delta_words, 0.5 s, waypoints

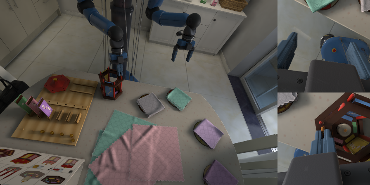R -24 597 555, 16 91 -39, -92 0 -39, 4. L 356 525 667, 4 97 -26, -99 0 -16, 94. Base. Camera 768, 13 81 58, 99 -15 0

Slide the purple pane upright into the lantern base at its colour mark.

R left 1 up 4 away 1 tipaway 0 open 12 L right 0 B500500500
